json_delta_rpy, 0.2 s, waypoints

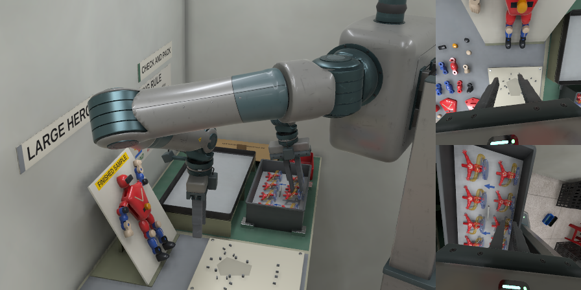R 325 -193 91, -22 -9 -97, -91 -35 24, 19. L 394 259 151, 0 0 -100, 47 -89 0, 54. Base. Camera -278 1175 907, 51 -75 -41, -82 -57 2

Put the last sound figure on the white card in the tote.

{"right": {"position": {"x": 0.9, "y": 0.2, "z": -13.6}, "rotation": {"roll": 0.1, "pitch": -0.2, "yaw": 0.0}, "grip": 0.11}, "left": {"position": {"x": -0.2, "y": -0.1, "z": 0.1}, "rotation": {"roll": 0.1, "pitch": 0.0, "yaw": 0.0}}}
